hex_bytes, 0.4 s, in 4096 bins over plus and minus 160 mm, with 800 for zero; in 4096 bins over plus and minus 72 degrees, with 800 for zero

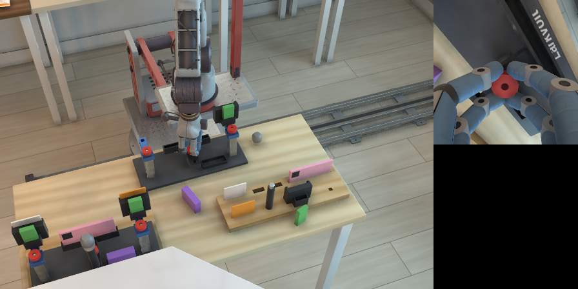R -82 1221 1094, -1 100 0, 22 0 98, 3, tips 19 -10 146, 18 9 146, -18 6 146, -18 -9 146. Base. Camera 1311, 0 74 67, 100 0 0

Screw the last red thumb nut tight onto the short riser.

7FF80484B800800800FFF800800800800800800800800800800800800800800800
